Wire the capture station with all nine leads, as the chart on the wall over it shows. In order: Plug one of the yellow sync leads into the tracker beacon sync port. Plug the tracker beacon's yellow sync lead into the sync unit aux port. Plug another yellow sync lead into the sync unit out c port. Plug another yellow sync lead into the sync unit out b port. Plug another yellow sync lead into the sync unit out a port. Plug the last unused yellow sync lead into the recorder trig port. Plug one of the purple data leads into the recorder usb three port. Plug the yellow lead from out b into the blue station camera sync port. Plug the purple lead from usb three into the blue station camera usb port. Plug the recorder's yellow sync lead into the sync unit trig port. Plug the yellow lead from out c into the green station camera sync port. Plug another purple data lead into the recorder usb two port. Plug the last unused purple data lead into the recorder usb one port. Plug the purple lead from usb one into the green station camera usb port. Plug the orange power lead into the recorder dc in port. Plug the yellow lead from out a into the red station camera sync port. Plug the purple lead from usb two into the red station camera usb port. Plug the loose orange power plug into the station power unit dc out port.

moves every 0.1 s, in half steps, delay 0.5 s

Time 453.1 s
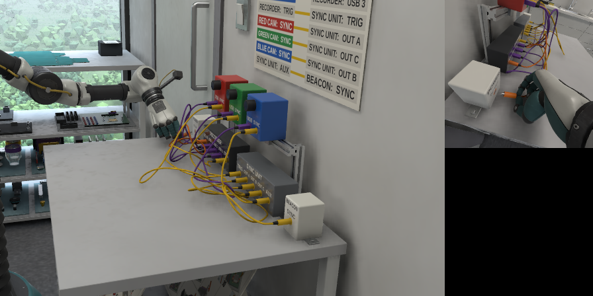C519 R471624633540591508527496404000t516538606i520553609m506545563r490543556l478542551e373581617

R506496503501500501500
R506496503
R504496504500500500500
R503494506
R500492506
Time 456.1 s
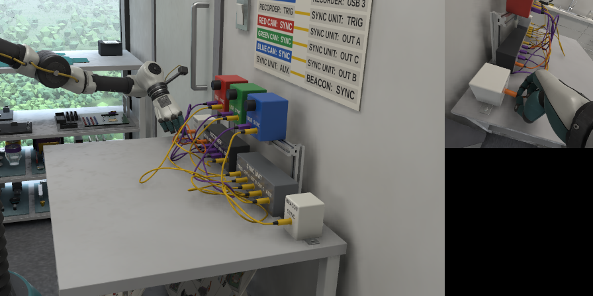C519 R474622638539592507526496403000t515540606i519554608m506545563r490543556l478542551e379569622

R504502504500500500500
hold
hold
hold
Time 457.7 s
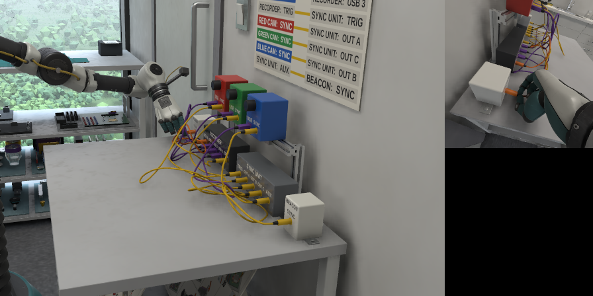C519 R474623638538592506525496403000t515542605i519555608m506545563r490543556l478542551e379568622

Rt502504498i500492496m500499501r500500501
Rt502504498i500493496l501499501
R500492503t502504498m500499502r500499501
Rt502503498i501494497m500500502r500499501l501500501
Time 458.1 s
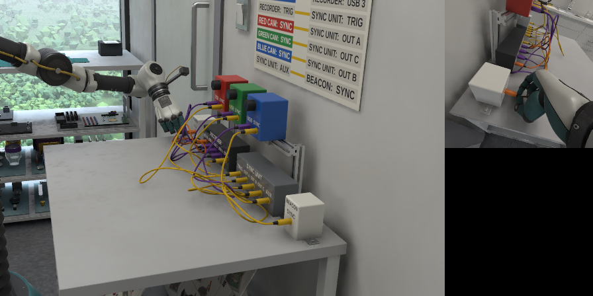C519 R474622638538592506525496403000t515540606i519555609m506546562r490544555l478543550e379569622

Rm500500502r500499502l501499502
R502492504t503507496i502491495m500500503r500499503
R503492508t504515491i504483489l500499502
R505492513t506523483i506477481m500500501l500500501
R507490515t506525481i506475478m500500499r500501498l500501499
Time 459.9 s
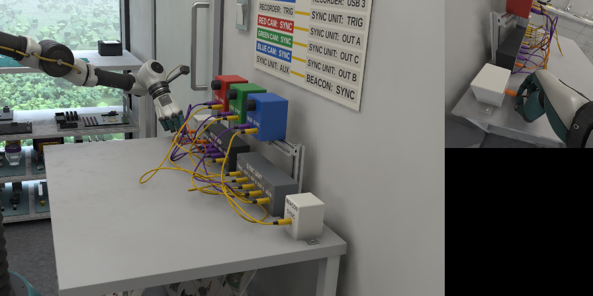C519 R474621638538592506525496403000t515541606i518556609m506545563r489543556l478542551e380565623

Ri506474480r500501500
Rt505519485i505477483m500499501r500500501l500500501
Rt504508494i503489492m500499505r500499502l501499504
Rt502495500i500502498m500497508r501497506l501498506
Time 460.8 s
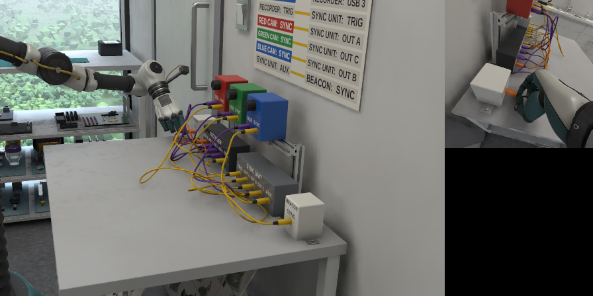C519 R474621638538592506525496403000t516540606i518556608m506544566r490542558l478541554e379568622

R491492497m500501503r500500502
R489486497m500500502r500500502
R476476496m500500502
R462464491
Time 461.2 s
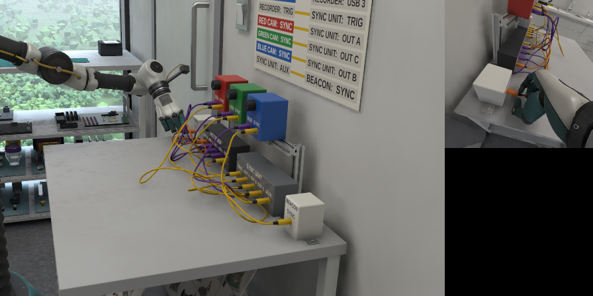C519 R474621639539592506525496403006t518532606i518563608m506543571r490540563l478539559e379568623

R446460484
R439454477
R432452476
R430452475
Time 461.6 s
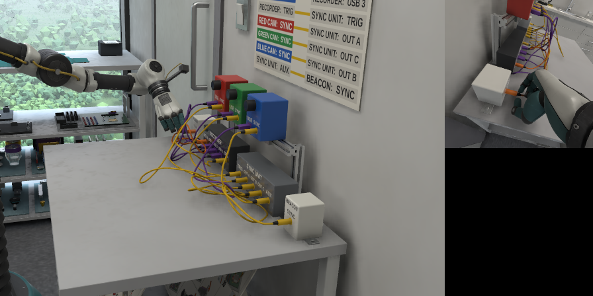C519 R473620639538592506525496403004t518533606i518562608m506543573r490540565l478539560e378570622

R430454475
R432454476
R432452476
R432452476
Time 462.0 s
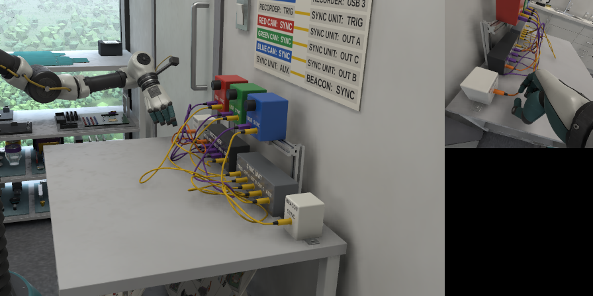C519 R463612635539592507526496403004t518533606i518561608m506543574r490540566l478539560e366585620

R433454475
R446464481499500501500
R469478489
hold
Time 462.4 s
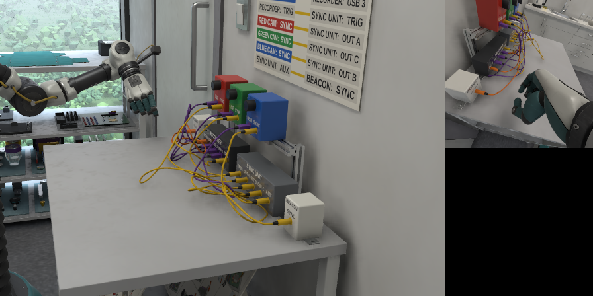C519 R451605631539592507526496403004t518533606i518561608m506543574r490540566l478539560e359591619

hold
hold
hold
hold
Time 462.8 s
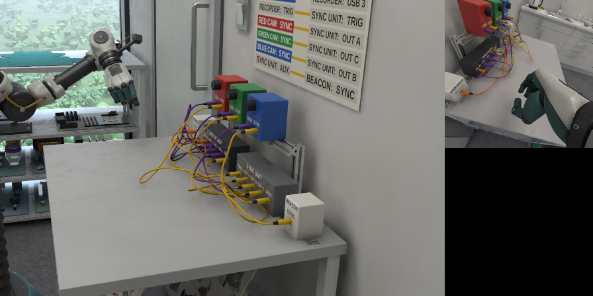C519 R438596626538592507526496403004t518533606i518561608m506543574r490540566l478539560e351595620

hold
R500496500
hold
hold
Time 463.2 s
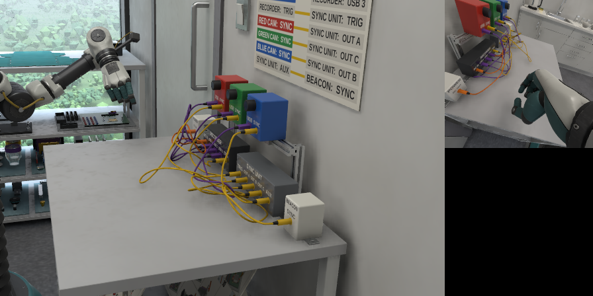C519 R437596626538592506525496403004t518533606i518561608m506543574r490540566l478539560e350595621

hold
R496486502t499491500i499508500
R496476502t497480504i497520504
R497466500t498480512i497526516
R497464500t498480516i498518515
R497464500i500508508
R499464501
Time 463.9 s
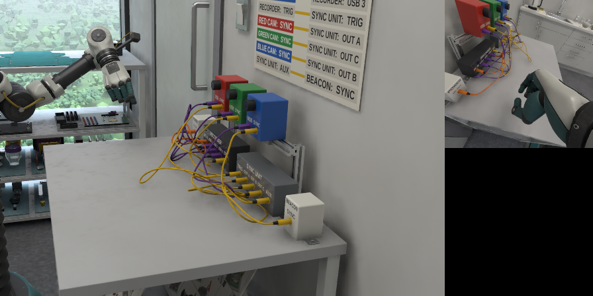C519 R438596626538592506525496403004t518533606i518561608m506543574r490540566l478539560e351595621

R497468500i500501500
R497474500
R497484500
hold
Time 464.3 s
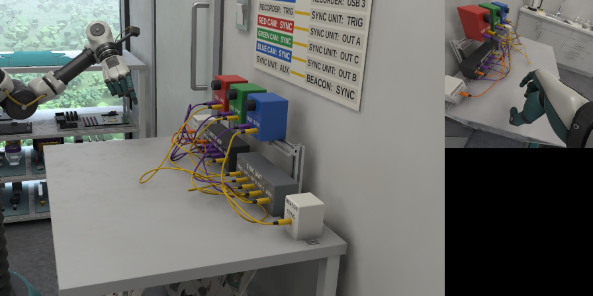C519 R437591626538592506526496403039t515511619i514588623m506543574r490540566l478539560e352593622

hold
hold
hold
hold
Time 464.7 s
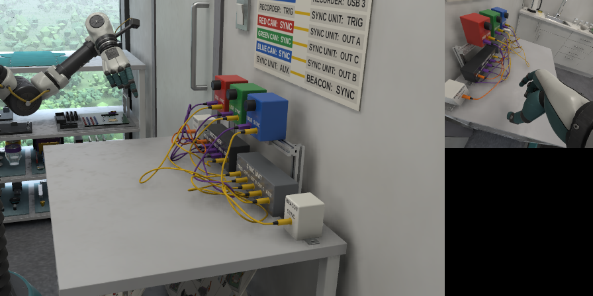C519 R437584626538592506525496403047t515504624i515589624m506543574r490540566l478539560e355591623

hold
hold
hold
hold
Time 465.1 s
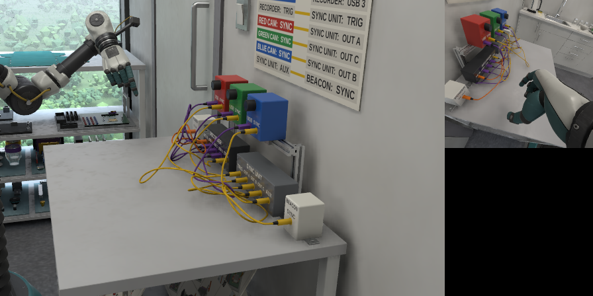C519 R437584626538592506525496403047t515504624i515589624m506543574r490540566l478539560e355591623

hold
hold
hold
hold
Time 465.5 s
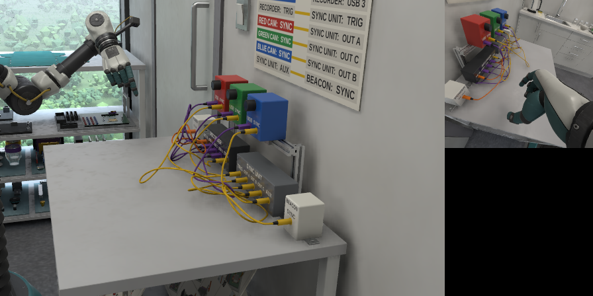C519 R437584626538592506525496403047t515504624i515589624m506543574r490540566l478539560e355591623

done
